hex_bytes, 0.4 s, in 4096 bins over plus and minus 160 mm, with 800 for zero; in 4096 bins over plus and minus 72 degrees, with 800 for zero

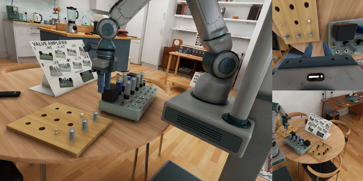R -98 242 625, 1 100 0, 36 -1 93, 37. Base. Camera 1128, 5 35 93, 99 -13 0

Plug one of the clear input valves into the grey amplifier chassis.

86D68DA868037FC7EFAAF800800800
